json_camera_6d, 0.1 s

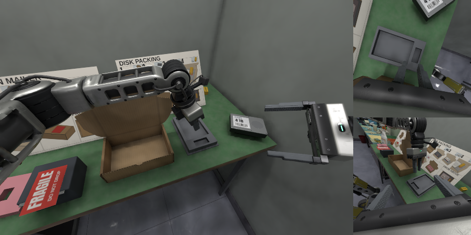R 237 30 319, -86 1 50, 20 -91 36, 110. L 62 22 464, 31 58 75, 43 61 -66, 28. Base. Camera 462, 0 -74 -68
{"right": {"position": [0.237, 0.030, 0.319], "rotation": [-0.460, -0.416, -0.784, 0.202, -0.909, 0.364], "gripper": 0.110}, "left": {"position": [0.062, 0.022, 0.464], "rotation": [0.845, -0.531, 0.062, 0.434, 0.614, -0.659], "gripper": 0.028}, "base": [0.000, 0.000, 0.000]}

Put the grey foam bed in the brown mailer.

{"right": {"position": [0.237, 0.030, 0.319], "rotation": [-0.459, -0.417, -0.785, 0.202, -0.909, 0.364], "gripper": 0.110}, "left": {"position": [0.087, 0.044, 0.502], "rotation": [0.880, -0.474, 0.026, 0.362, 0.634, -0.683], "gripper": 0.028}, "base": [0.000, 0.000, 0.000]}
